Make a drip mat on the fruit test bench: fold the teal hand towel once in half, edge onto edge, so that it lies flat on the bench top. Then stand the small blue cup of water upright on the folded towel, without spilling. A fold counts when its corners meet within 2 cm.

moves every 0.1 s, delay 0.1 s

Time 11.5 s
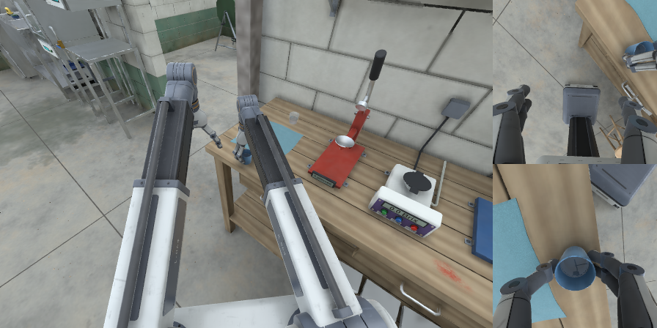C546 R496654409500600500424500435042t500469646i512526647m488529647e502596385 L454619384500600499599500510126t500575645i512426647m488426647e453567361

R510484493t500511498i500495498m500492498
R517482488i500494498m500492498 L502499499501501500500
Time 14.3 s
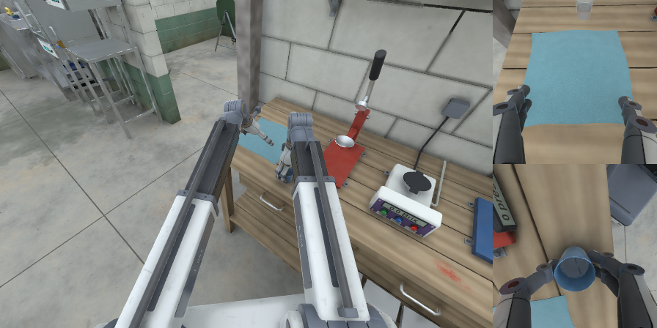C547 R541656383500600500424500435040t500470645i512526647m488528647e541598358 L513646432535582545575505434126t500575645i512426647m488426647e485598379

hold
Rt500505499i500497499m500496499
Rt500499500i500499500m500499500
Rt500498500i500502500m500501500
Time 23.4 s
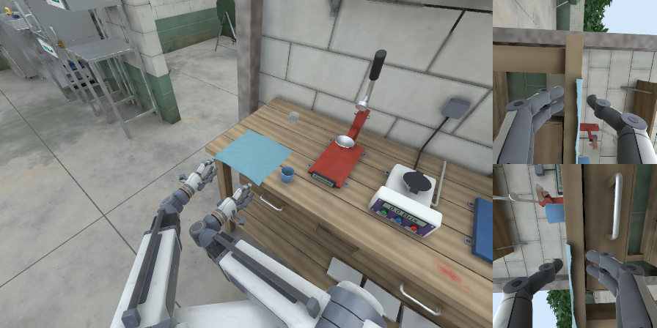C546 R498666372566500575500600500034t500473646i512525647m488525647e475655311 L459667405553500585500400500034t500527645i512476647m488476646e431655331

R512485515 L510488515
R514487517 L513489518
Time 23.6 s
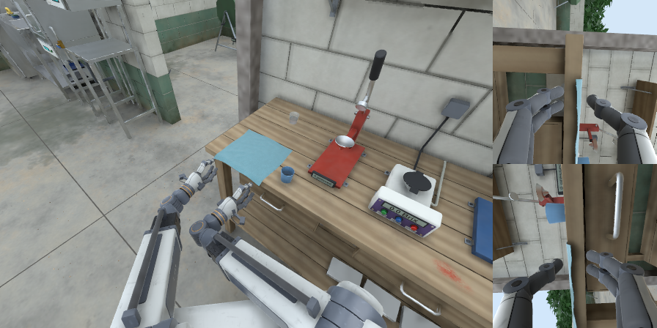C546 R500664374566500575500600500034t500473646i512525647m488525647e476652314 L460665407553500585500400500034t500527645i512476647m488476646e433654334

R513493515 L512493515
R509495511 L510496510
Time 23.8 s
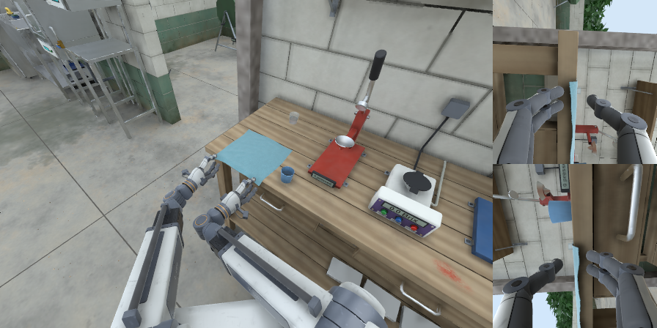C546 R502662377566500575500600500034t500473646i512525647m488525647e477652315 L462663410553500585500400500034t500527645i512476647m488476646e434653336

R506496507 L506496507
R503497503 L503496504
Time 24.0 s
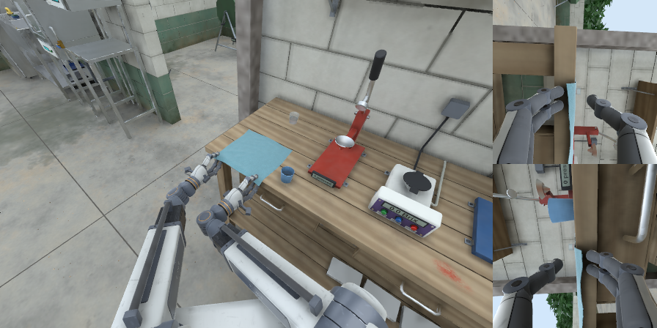C546 R504661380566500575500600500034t500473646i512525647m488525647e479651318 L464663413553500585500400500034t500527645i512476647m488476646e436653338

R503499502 L503496502
hold
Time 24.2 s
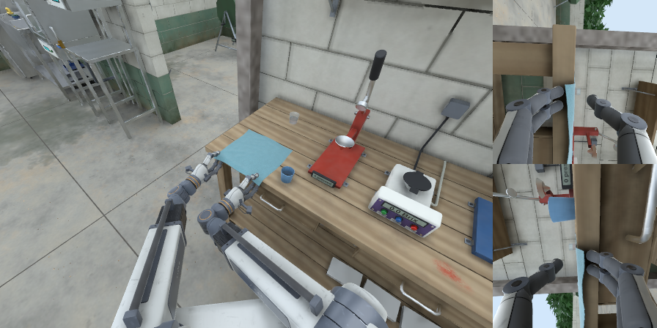C546 R505661381566500575500600500035t500473646i512525647m488526646e480651318 L464662413553500585500400500035t500527645i512476647m488475646e436652339

Lm500501501
hold
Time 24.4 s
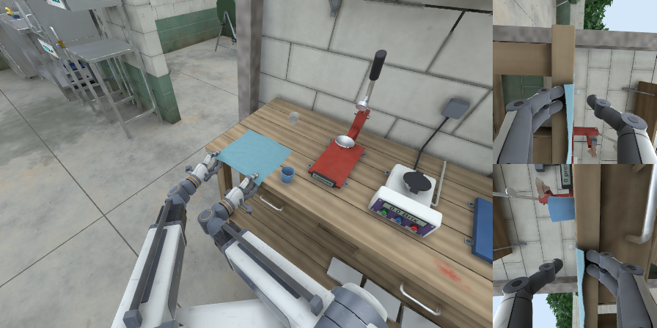C546 R505661381566500575500600500034t500473646i512525647m488525646e480651318 L465662413553500585501400500035t500527645i512476647m488474646e436652339

hold
R502498501t500505500i500495500m500496501 L502497500t500495500i500505500m500504501
R501497500 L501496499
R501497500t500505500i500495500 L501496499t500495500i500505500m500505500
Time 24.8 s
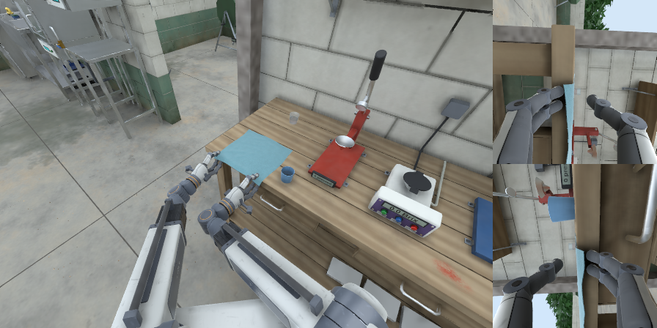C546 R505661381566501575500600499031t500476646i512523647m488525646e480650318 L465662413553500585501400500032t500524645i512477647m488474647e436651338

Rt500505500i500495500m500495500 Lt500495500i500505500m500506500
Rt500505500i500495500m500494500 Lt500495500i500505500m500506500
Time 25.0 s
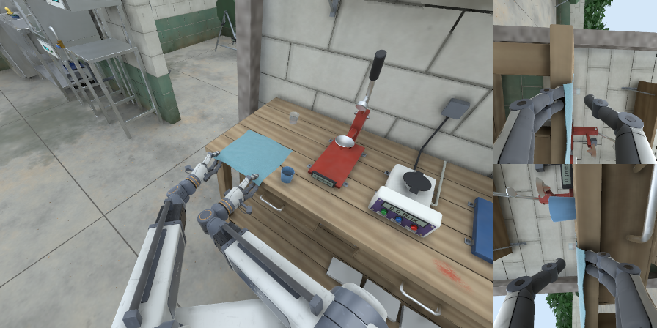C546 R505661380566501575500600499027t500478645i512520647m488524647e480650317 L464661413553500585501400500027t500522645i512480647m488476647e436651338

R502498501t500505500i500495500 Lt500495500i500505500m500506500
Rt500505500i500495500m500494500 Lt500495500i500505500m500506500
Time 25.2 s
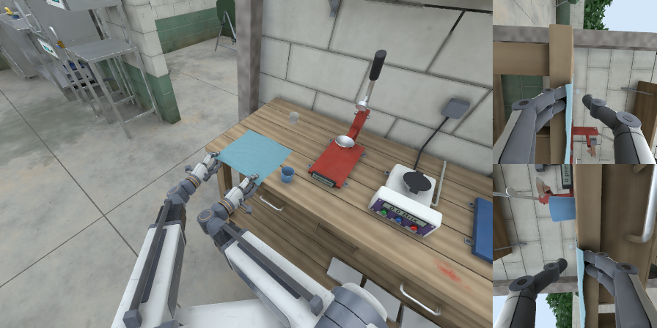C546 R505661380566500575500600499021t500482645i512517647m488522647e480650317 L464661413553500585500400500020t500518645i512483647m488480647e436651338

Rt500505500i500495500m500494500 Lt500495500i500505500m500506500
Rt500505500i500495500m500494500 Lt500495500i500505500m500506500
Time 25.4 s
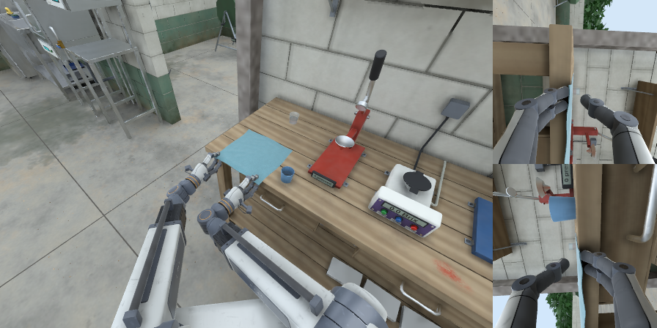C546 R504661380566500575500600499017t500484645i512515647m488521647e480650317 L464661413553500585500400500016t500516645i512485647m488482647e436651338

Rt500505500i500495500m500494500 Lt500495500i500505500m500506500
Rt500505500i500495500m500494500 Lt500495500i500505500m500506500
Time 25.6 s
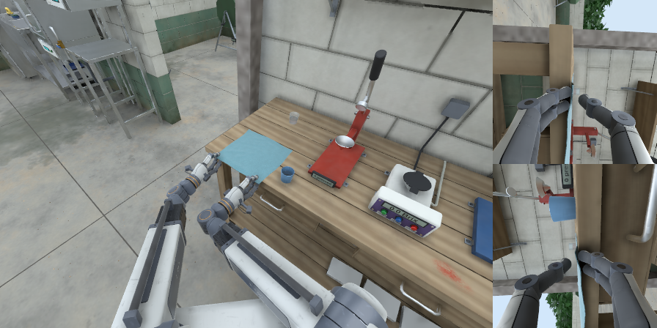C546 R504661380566500575500600499012t500487645i512512647m488519647e480650317 L464661413553500585500400500010t500513645i512488647m488485647e436651338

Rt500505500i500495500m500494500 Lt500495500i500506500m500506500
Rt500505500i500495500m500494500 Lt500495500i500506500m500506500
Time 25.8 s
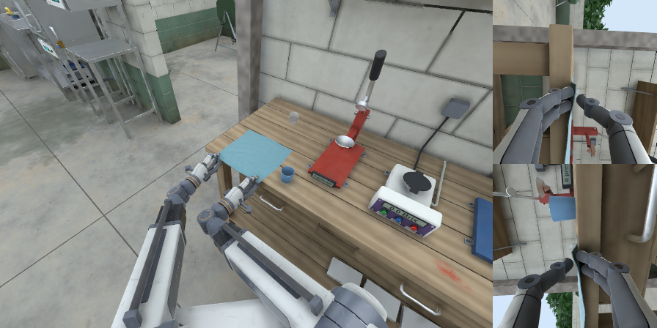C546 R504661380566500575500600499005t500491646i512509647m488516647e480650317 L464661413553500585500400500002t500509645i512492647m488489647e436651338

R502497500500501501500t500505500i500495500m500494500 L501498500499500500500t500495500i500506500m500506500
R501490499496501504500t500505500i500494500m500494500 L500490499496500503500t500495500i500506500m500506500
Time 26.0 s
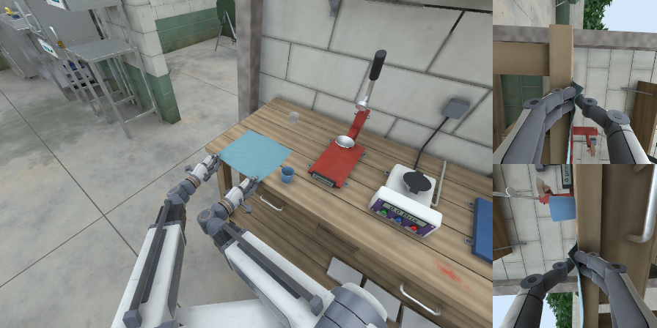C546 R504661380566500575500600500001t500493646i512507647m488514647e480650317 L464661413553500585500400500000t500508646i512494647m488492647e436651338

R499480497492501507500t500505499i500494499m500494499 L498481497492501507500t500494499i500506499m500507499
R498470495487501511500t500505499m500494499 L497470495488501510500t500491496i500509496m500507497
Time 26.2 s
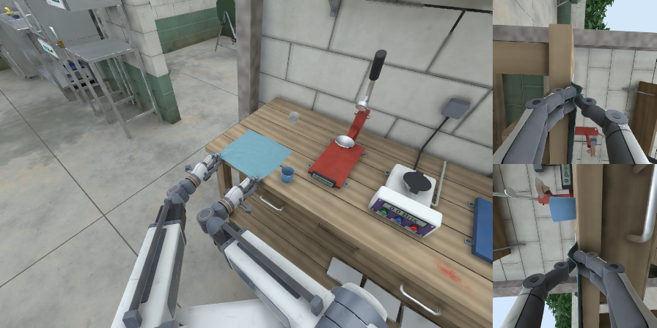C546 R504659380566504575498600497000t500494646i512506648m488511647e480647317 L464660413553503585502400502000t500507647i512494648m488493648e436649338

R496463494484500514500t500502499i500496498m500494499 L496463494485501512500t500479488i500519490m500517491
R496461495482500515500m500494500 L496460495483500514500t500469480i500527485m500525486
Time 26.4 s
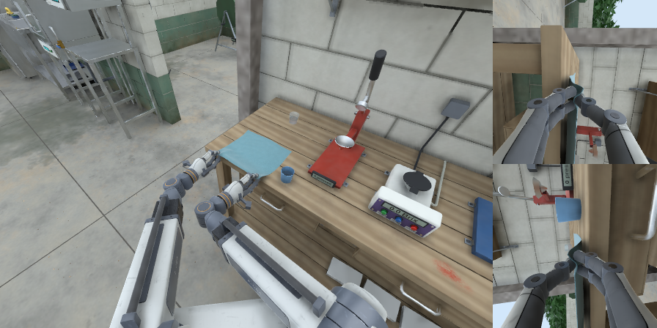C546 R504654379566515573490599488000t500494647i512506648m488509647e480637317 L464655412553514583509401510000t500507647i512494649m488494648e435639337

R497463496482500515500m500493499 L497462496482500515500t500467478i500528484m500526485
R498465497482500515500m500492499 L499465498482500515500i500527484
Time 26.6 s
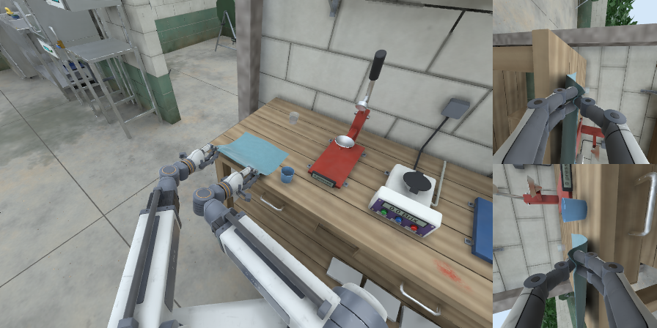C546 R503646378564532570479595475000t500494647i512506648m488508648e481623317 L463647411552529581519404522000t500506646i512497648m488496647e435626337

R500467498483500514500t500509496i500492497m500493497 L499469499482500514500
R502475502486500512500t500521489i500483492m500484492 L501476502485500512500
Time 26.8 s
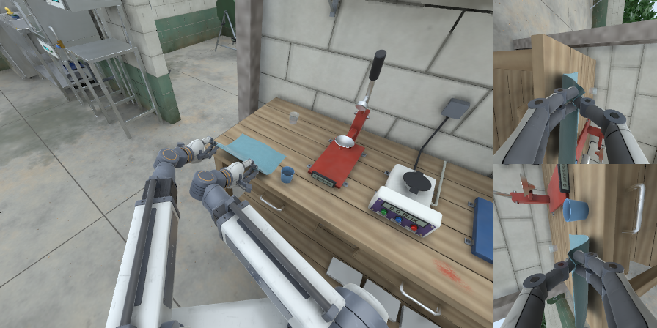C546 R502639378559548565469588463000t500493647i512506648m488507648e482611319 L463640410548545576529411534000t500505646i512497648m488497647e437613339

R503484504489500509500t500531480i500475486m500476486 L503484504489500509500
R503492503494500505500t500533477i500474484m500474484 L502492503494500505500
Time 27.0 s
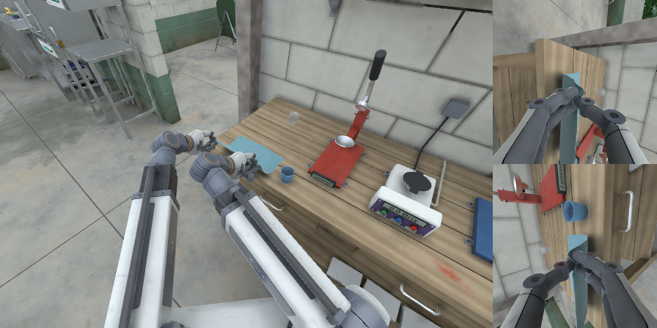C546 R503634378553562557460578452000t500494646i512504648m488506648e485598324 L463634411542559569538420546000t500505646i512497647m488497647e440600345

Rt500532478
R501498498500500500500
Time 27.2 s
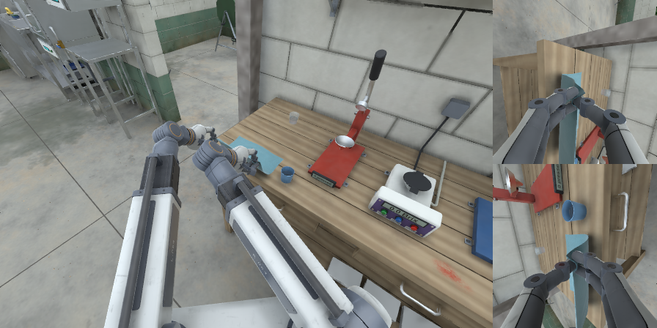C546 R503633379551566555458575449000t500495646i512503647m488506647e486597325 L463633411541563567540422548000t500505646i512497647m488497647e440598346

Ri500475485m500475485
R501499499
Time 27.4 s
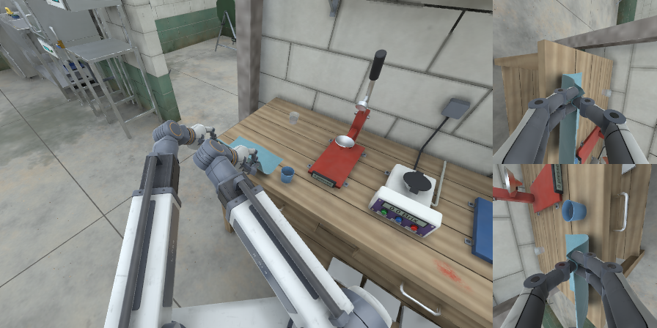C546 R503632379551566555458575449000t500495646i512503647m488506647e486597325 L463633411541563566540422549000t500505646i512497647m488497647e440598346

hold
hold
hold
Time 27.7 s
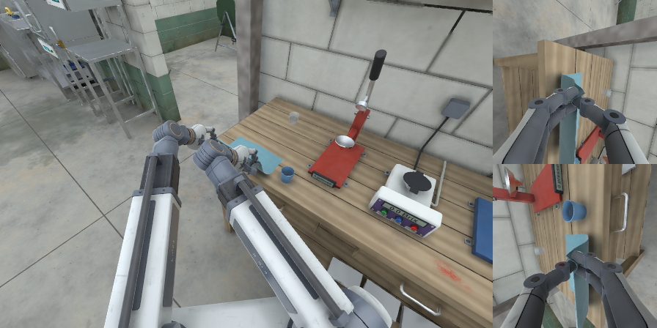C546 R503633379551566555458575449000t500495646i512503647m488506647e486597325 L463633411541563566540422548000t500505646i512497647m488497647e440598346

hold
R506498506496500504500 L506498507498499503500
R513497515491500508500 L512498514495498506500
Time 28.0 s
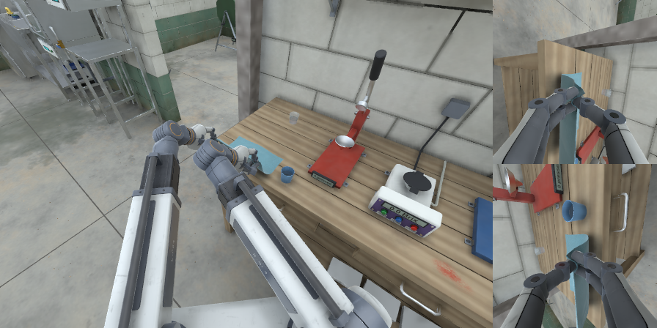C546 R503633379551566555458575449000t500495646i512503647m488506647e486597325 L463634411540563566541423549000t500505646i512497647m488497647e440598346

R521501524488500510500 L519502522494498508500
R525508529487500511500 L522507527494498508500
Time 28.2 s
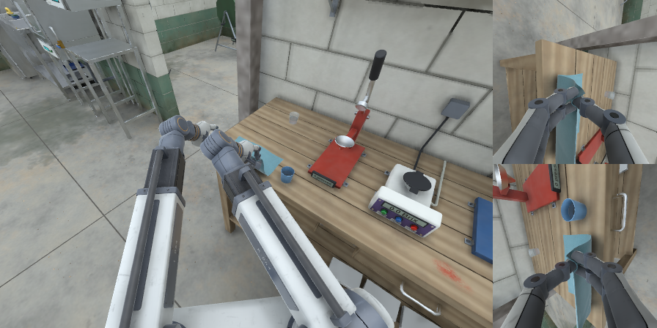C546 R507633383546574549453568443000t500495646i512503647m488506647e489594330 L466634415536568564544427553000t500505646i512497647m488497647e444596350

R526513530487500512500 L523513528494498508500
R525517529486499513500 L522517527493497509500
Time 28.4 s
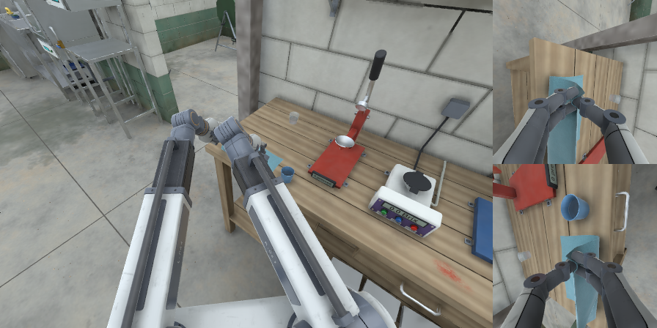C546 R512635389540582542448558437000t500495646i512503647m488506647e495591339 L471636421531573561547432556000t500505646i512497647m488497647e450595357

R524521528485499513500 L521520525493497510500
R524523527484500514500 L520522523493498510500
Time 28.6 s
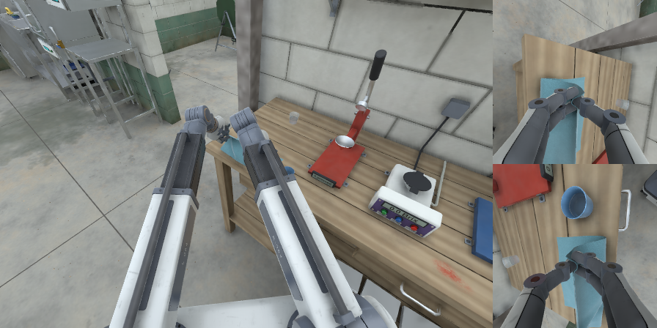C546 R517641396530591530442542430000t500495646i512503647m488506647e506591354 L476642428523579557552440562000t500505646i512497647m488497647e460596368

R522523526483500515500 L518522521492498511500
R520522523483500515500 L516520519492498511500
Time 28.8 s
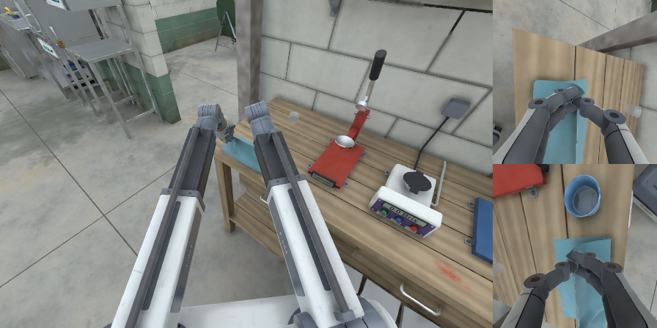C546 R522646402520596518438527426000t500495646i512503647m488505647e514592366 L480647432516584552555448566000t500505646i512497647m488497647e467598375

R517519519485500514500 L513517516493498510500
R513516514488500511500 L509514511495498508500
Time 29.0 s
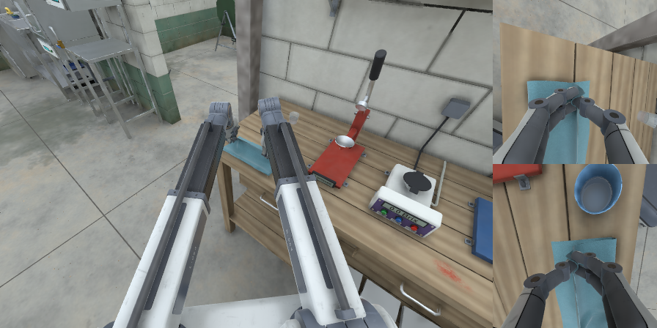C547 R528651405513599510436515424000t500495646i512503647m488505647e522594372 L487652435511587549557455568000t500505646i512497647m488497647e474600379

R510513510493499506500 L506511508498499506500
R507510507 L504508505
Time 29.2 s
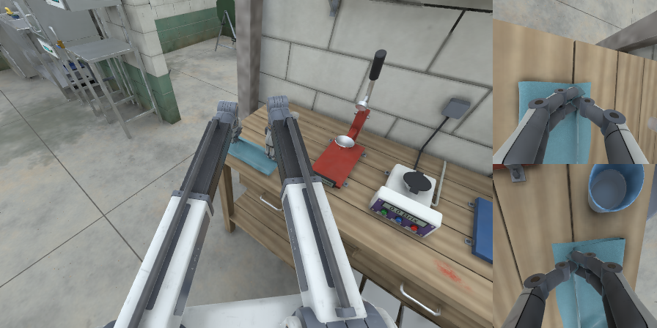C547 R530655407506600502436505423000t500495646i512503647m488505647e528596380 L488655437505589546559460570000t500505646i512497647m488497647e479601384

R504506503 L502504502501500501500
hold
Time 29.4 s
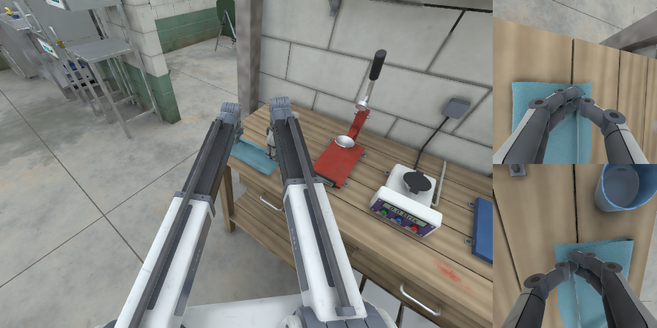C547 R531657409505600501436504423000t500495646i512503647m488505647e530598383 L489657439504589546560461570000t500505646i512497647m488497647e482604386

hold
hold
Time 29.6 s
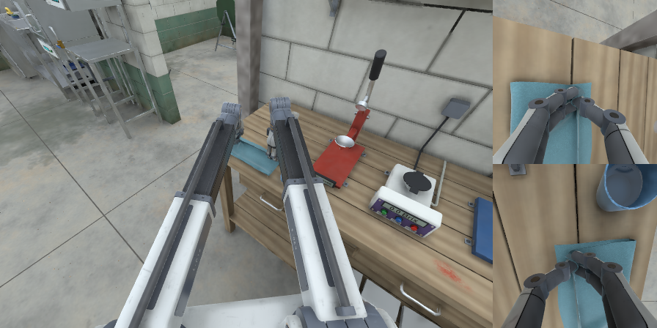C547 R532657409505600501436504423000t500495646i512503647m488505647e530598383 L489657439504588547560461570000t500505646i512497647m488497647e482604386

hold
R501497499t500527482i500479488m500479488 L498496500t500473482i500522487m500520488
R501495499t500510492i500495495m500494495 L498495500t500490492i500506494m500505495
Rt500489499i500513499m500511499 L499495499t500511499i500487499m500487500
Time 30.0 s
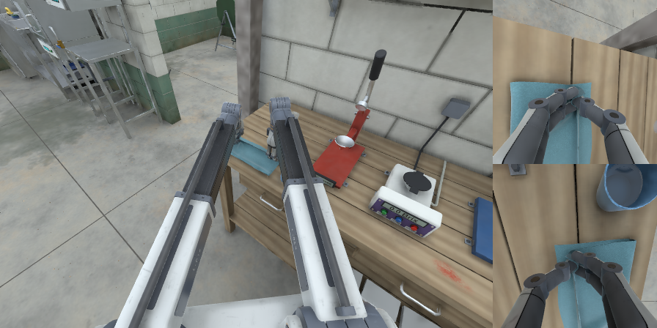C547 R532657409505600501436504423000t500495646i512503647m488505647e530598383 L489656439504588547560461570000t500505646i512497647m488497647e482603386

Rt500481500i500520500m500517500 Lt500519500i500480499m500480500
R501498499t500478501i500522501m500519501 Lt500522502i500477501m500478502
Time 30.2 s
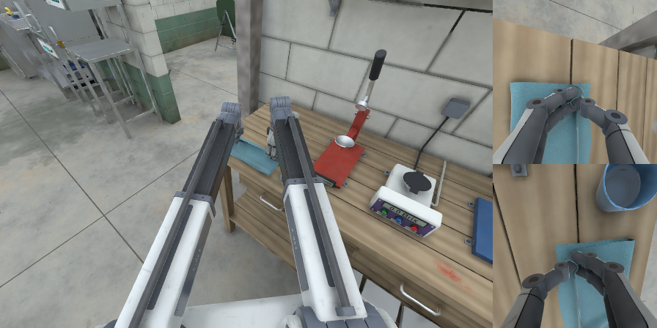C547 R532656409505600501436504423000t500494644i512504645m488507646e530598383 L489656439504588547560461570000t500505644i512496645m488496645e482603386

Rt500487501i500513501m500512501 Lt500514501i500486501m500486501
Rt500496500i500505500m500504500 Lt500505500i500495500m500495500
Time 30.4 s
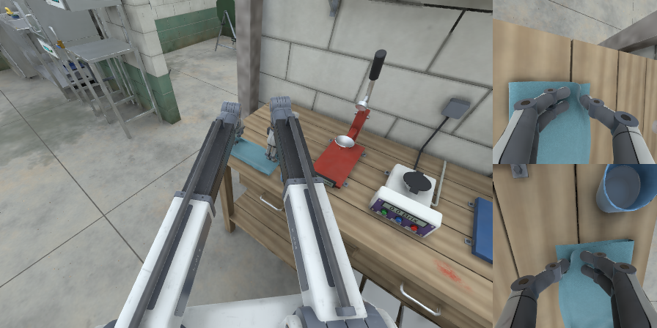C547 R532656409505600501436504423022t500480645i512519646m488519646e530598383 L489656439503588547560461570022t500520645i512481646m488481646e482603386

Ri500500501 Lt500499500m500501500
Ri500499500m500499500 L499498499t500499500i500501500
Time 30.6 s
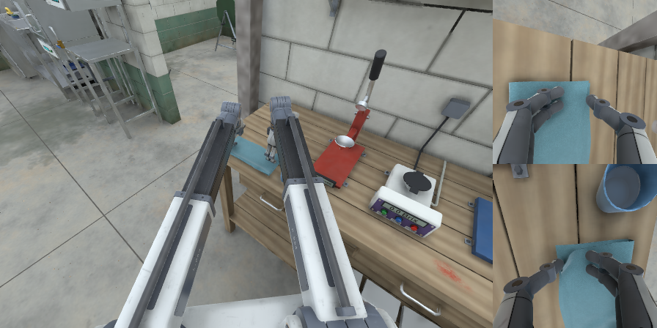C547 R532656409505600501436504423031t500475645i512524647m488524646e531598383 L489656439504588547560461570031t500525645i512476646m488476647e481603386

R499498499 L499498498m500501500
hold
hold
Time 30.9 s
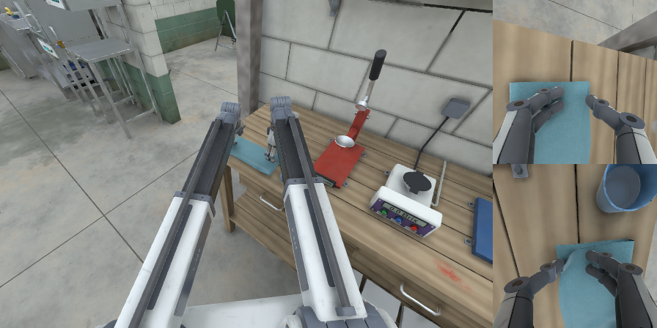C547 R532656409505600501436504423031t500475645i512523647m488523646e530598383 L489656439504588547560460570031t500524645i512477646m488477647e481603385

hold
R501491500t500491500i500509500m500509500 L501490500t500509500i500492500m500491500
